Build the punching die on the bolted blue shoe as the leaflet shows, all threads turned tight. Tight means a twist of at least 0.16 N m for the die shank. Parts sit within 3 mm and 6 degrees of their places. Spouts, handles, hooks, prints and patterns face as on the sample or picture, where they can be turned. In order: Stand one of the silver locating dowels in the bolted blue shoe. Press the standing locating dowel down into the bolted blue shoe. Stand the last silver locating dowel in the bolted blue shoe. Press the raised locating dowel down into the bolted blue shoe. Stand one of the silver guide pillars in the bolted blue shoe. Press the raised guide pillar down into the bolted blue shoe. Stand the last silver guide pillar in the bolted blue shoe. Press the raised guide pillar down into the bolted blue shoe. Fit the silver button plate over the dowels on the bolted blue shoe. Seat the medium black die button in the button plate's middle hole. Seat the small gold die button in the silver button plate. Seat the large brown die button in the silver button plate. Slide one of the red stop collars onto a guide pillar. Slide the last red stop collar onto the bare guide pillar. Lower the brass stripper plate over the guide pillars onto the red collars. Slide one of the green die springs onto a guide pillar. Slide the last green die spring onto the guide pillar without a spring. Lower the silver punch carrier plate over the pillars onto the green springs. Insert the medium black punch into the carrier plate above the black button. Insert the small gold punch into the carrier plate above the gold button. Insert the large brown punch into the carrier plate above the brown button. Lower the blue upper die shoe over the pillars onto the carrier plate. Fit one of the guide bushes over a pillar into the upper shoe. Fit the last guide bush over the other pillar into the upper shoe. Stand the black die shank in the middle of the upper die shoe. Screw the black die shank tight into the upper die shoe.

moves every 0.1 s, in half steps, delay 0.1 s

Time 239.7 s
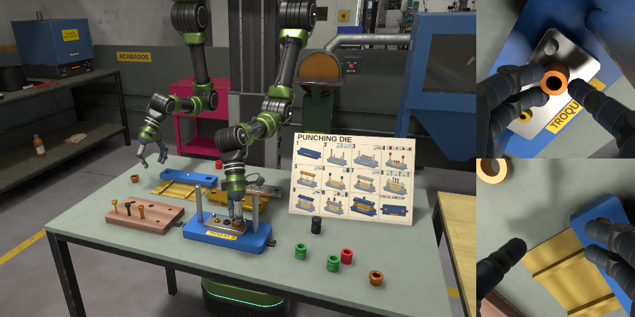C524 R412639570500600500573500568049t500466646i512532647m488532647e457600661 L497644476499600509518509402019t500518645i512483647m488483646e533590566

L501500502t500495500i500505500m500505500
L501502502t500501500i500505500m500505500
L501506502t500499500i500501500m500501500
L501512504t500494498i500504498m500505498
L503520503t500488495i500508496m500508496
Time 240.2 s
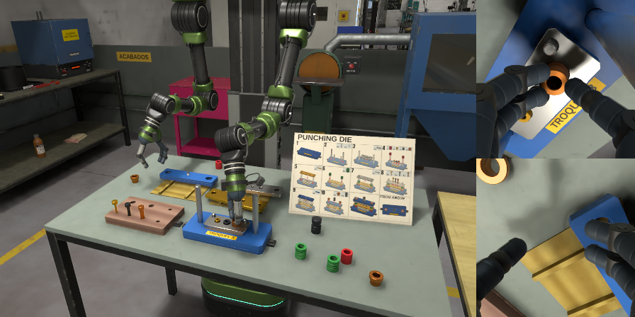C524 R412639570500600500573500568049t500466646i512532647m488532647e457600661 L497644476499600509518509402013t500516646i512487647m488486647e533589565

L504526505t500485494i500511495m500512495
L504528505t500489495i500509496m500509496
L504530505i500509497m500509497
L504534505500500500500t500490496m500510497
L504534505t500489495i500510496m500510496
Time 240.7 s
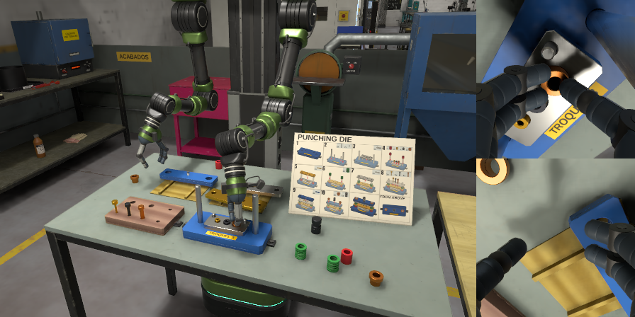C524 R412639570500600500573500568049t500466646i512532647m488532647e457600661 L497646476499600509518509402008t500512644i512487646m488486646e533589566

L505538507
L505538507
hold
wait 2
L502526506t500494499i500510497m500510497
L502516506t500506502i500499499m500499500
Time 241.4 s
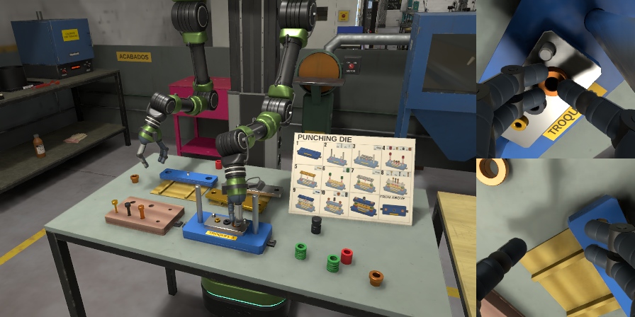C524 R412639571500600500573500568049t500466646i512532647m488532647e457600660 L497647476498600508518508402008t500510642i512485646m488484646e533589565

L501504504t500519503i500486500m500487500
L501492504t500524504i500482501m500483501
L501474502500502500500t500527504i500482501m500481501
L501456502496500499500t500520502i500491500
L501450504489500498500t500508500m500496500
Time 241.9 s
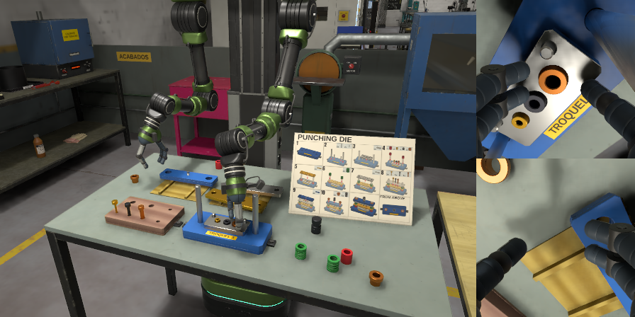C524 R412640570500600501573499568049t500466646i512532647m488532647e457601660 L497645476499600509518509402048t500534646i512469647m488468647e533590566

L500454506482500498500t500499500m500501500
L500470506484500497500t500496500
Lt500496500
hold
hold
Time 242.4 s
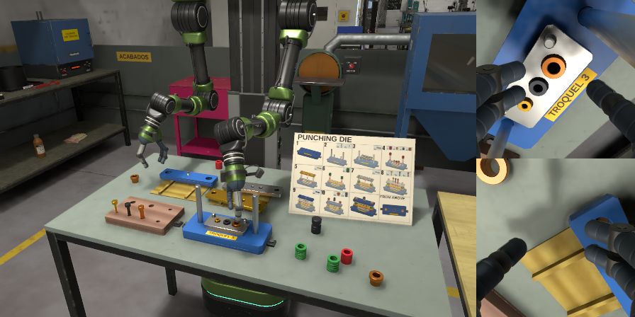C524 R412639570500600500573500568049t500466646i512532647m488532647e457600661 L497638476500600500518500402051t500535646i512467647m488467647e534592570

hold
hold
R501494502 L503494503
R501480502e500482500 L503480501e499482498
R501462502e500464500 L503462501e499462498
R501446502e500448500 L500444500e499446496
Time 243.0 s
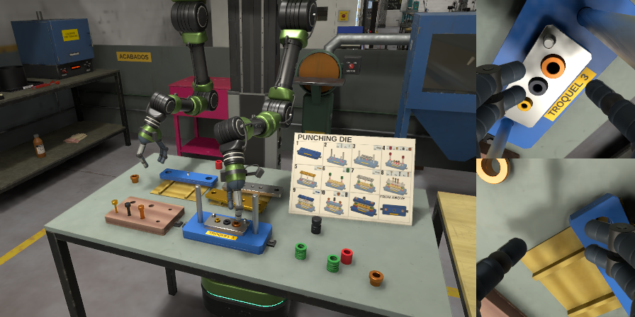C524 R412639570500600500573500568049t500466646i512532647m488532647e457600661 L497637476500600500518500402051t500534646i512467647m488467647e534591570

R501438502e499444498 L501436502e499442498
R501436502e499444498 L501436502e499442498
R501444502e500444500 L501446502e499444498
R503464501e501454502 L501464502e499454498
hold
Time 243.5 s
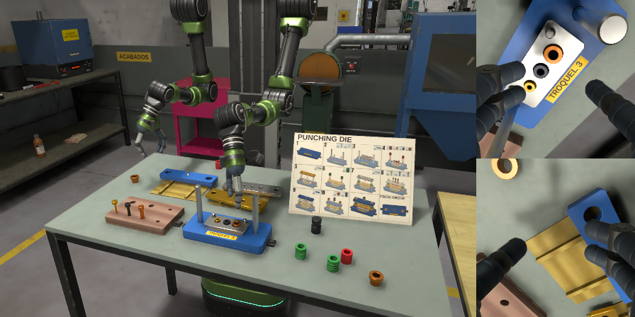C524 R412627570500600500573500568049t500466646i512532647m488532647e457589660 L497626476500600500518500402051t500534646i512467647m488467647e534580570

hold
hold
hold
R501496502 L506476500501500502500
L516456498499498504500
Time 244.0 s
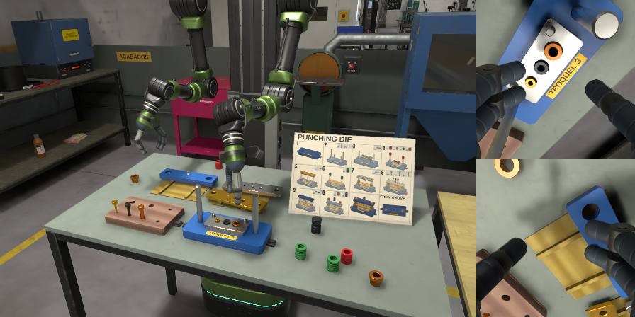C524 R412625570500600500573500568049t500466646i512532647m488532647e457585661 L497624476500600500518500402051t500534646i512467647m488467647e534577570

L539438490498494507500
L563436481498490511500
L590448471498486513500
L610464462497484516500
L622484460498482518500
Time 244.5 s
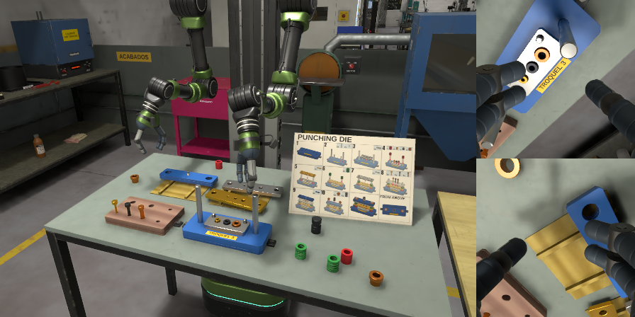C524 R412625570500600500573499568049t500466646i512532647m488532647e457585661 L507613472493600499524500403051t500534646i512467647m488467647e537577569

L627498458496482518500
L627512458496482518500
L627522458494484517500
L623530459494484517500
L622536460493484515500
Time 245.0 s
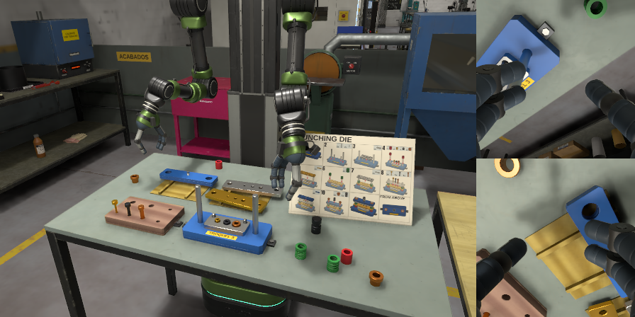C524 R412624570500600500573500568049t500466646i512532647m488532647e457585661 L533614463481598495535502406051t500534646i512467646m488467647e548578566

L620544460493482515500
L618552461493482515500
L614560463493482515500
L609566466493482515500
L601574467491482516500
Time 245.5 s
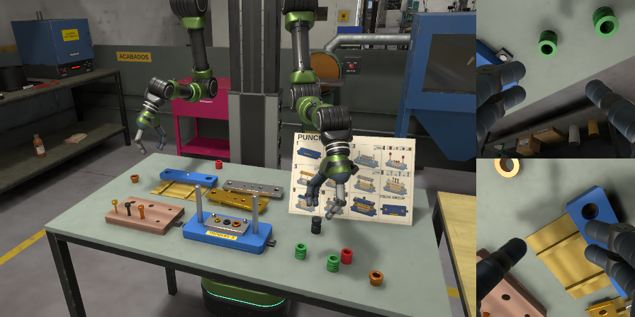C524 R413624570500600500573500568049t500466646i512532647m488532647e457585661 L557624454471595488546503411050t500534646i512467646m488467647e557576563

R499500503 L590582473491484516500
L573584478492484514500
L552580485493486511500
L531566493494490507500
L516552498
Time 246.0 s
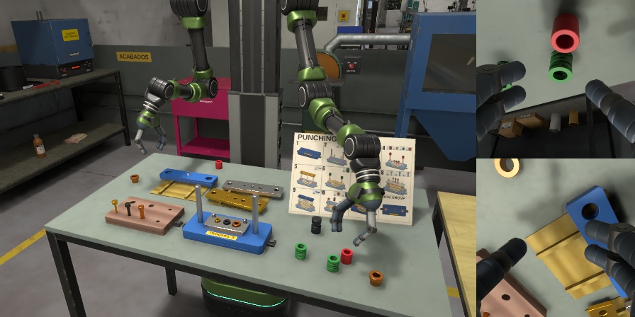C524 R413625570500600500573500568049t500466646i512532647m488532647e457585661 L572641448462590480555504417050t500534646i512467646m488467647e565572558

L506530500
L503514501
hold
hold
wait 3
L498496505
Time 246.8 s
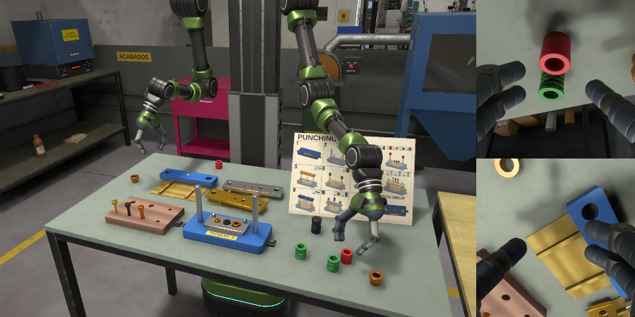C524 R413625570500600500573500568049t500466646i512532647m488532647e457585661 L574647448462590478556503417050t500534646i512467646m488467647e567571556

hold
hold
hold
hold
L498508501t500495500i500505500m500505500
L498520501
